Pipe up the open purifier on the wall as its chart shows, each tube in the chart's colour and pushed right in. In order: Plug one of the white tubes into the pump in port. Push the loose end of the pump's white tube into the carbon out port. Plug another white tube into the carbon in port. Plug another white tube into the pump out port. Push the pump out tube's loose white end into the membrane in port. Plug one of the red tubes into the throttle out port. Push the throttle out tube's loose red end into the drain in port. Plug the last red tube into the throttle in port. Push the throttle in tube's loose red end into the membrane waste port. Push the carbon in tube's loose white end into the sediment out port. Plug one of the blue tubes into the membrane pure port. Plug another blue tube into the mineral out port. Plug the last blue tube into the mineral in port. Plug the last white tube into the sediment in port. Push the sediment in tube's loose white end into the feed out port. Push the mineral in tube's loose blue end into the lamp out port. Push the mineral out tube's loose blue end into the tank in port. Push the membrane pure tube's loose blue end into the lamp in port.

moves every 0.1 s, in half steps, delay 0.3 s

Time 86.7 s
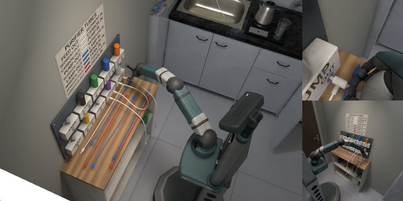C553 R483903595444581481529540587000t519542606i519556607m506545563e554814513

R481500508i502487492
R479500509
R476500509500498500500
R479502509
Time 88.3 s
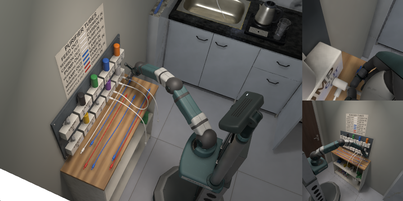C553 R482901596443580482531541586000t518539605i519557606m506544569e553815513

R609460448495488484500m500500501
R614468441494484482500
R613484437495476481500
R611500433498468481500
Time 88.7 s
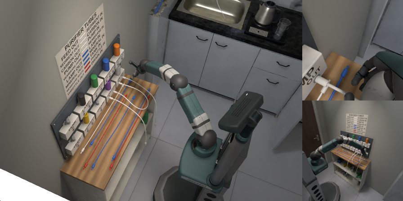C553 R495894593448583479531541586009t518530607i518564608m506543574e560803510

R608520433502460480500
R605538433504452479500
R598554433508446478500
R589564435512442480500
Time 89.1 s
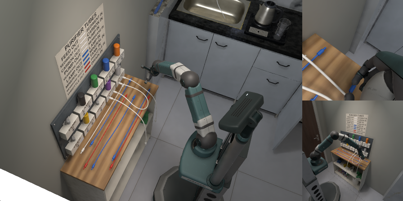C553 R519891579463588470522539589009t518530606i518565608m506543574e571788502

R574572442515442480500
R560578450518442481500
R545586460524444481500
R530590467528446483500
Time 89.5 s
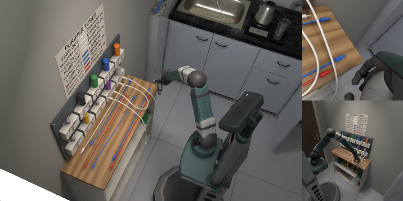C553 R541901565489594468491531595009t518530606i518565608m506543574e578782497

R515594473532446485500
R501596482534448486500
R490598487539450488500
R483600491541452488500
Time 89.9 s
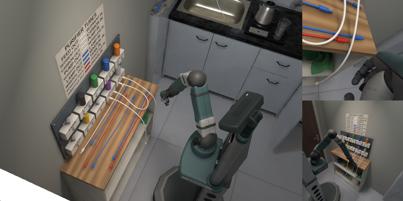C553 R552920557512598485456519588009t518530606i518565608m506543574e578785502

R478604492543454487500
R477604493544456485500
R477604493546458484500
R477606493548460483500
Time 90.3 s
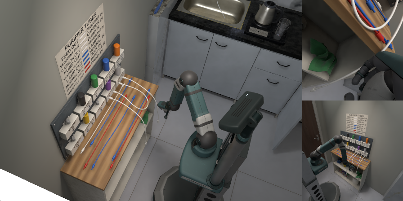C553 R551941555522596519427503568009t518530606i518565608m506543574e569801514

R475610494548462483500
R473614495548466483500
R473606498539472485500
R476596501530480487500
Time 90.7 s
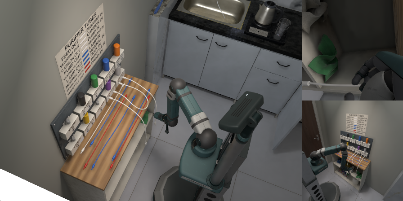C553 R546963555521581555409495542009t518530606i518565608m506543574e559831523

R477590506524484489500
R477582506520486490500
R484550502511492494500
R493518501
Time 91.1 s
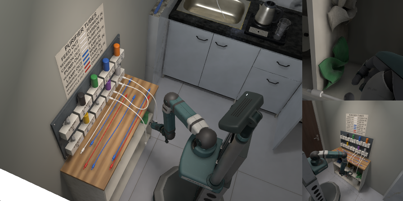C553 R542984555515559580402497521009t518530606i518565608m506543574e555863522

R496502501501500502500
hold
hold
hold
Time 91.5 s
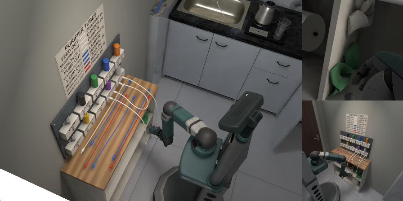C553 R539995557513550586401500514009t518530606i518565608m506543574e556877518

hold
hold
hold
hold
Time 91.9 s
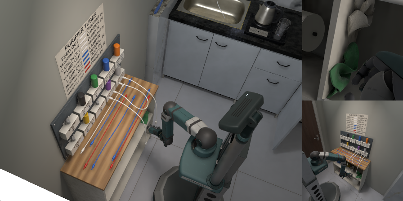C553 R538995557512550586401500514009t518530606i518565608m506543574e556878517

R504504522496502495500t500501500i500499500
R511510543493506491500t500505498i500495498m500500498
R512512551493506491500t500502499i500498499m500501500
R512512551494506492500t501506498i501495498m500500498
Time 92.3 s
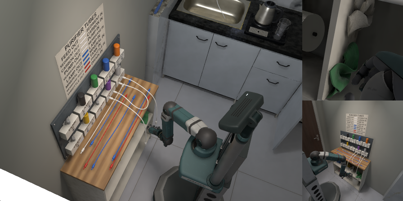C553 R539996557513550586401500514009t518530606i518565608m506543574e556878517

R509508544495506494500t500500501i500499500m500500501
R507504535t501504499i501495499m500500498
R507500528500504500500t500499501i500500501m500500501
R507500525500504500500t500504498i500495499m500500499
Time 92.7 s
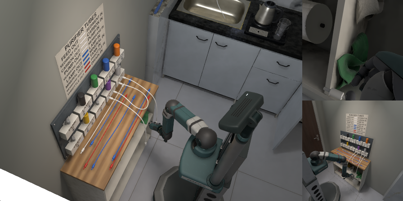C553 R541998568520553582402507519003t518534605i518561606m506544573e559876520

R504500518t499497502i499503502m500500502
Rt499498501
hold
Rt500504501i501496501
